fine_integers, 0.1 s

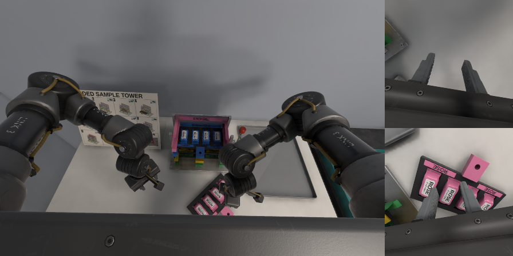R 262 -140 73, 0 0 -100, -99 16 0, 40. L 299 181 113, 0 0 -100, -69 73 0, 51. Base. Head 1 56. Camera 121 2 773, 56 1 -83, 2 -100 0
26208,-13973,7266,-20348,23916,-68,4050,29884,18052,11301,-11599,29187,41,5060,0,0,0,169,9757

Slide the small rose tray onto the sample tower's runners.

25440,-14017,7316,-24196,19999,-55,4715,29892,17994,11297,-11600,29186,51,5060,4,-4,0,165,9756
